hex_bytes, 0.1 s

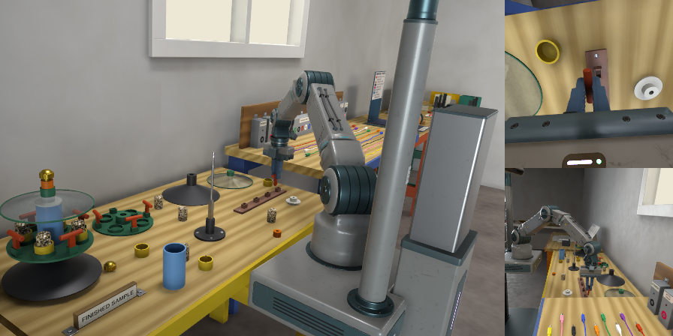R 128 501 1560, 0 100 0, 80 0 -60, 10. Base. Camera 570, 2 29 96, 100 -7 0

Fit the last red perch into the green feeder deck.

72D7AA75C800800800FFF800800800
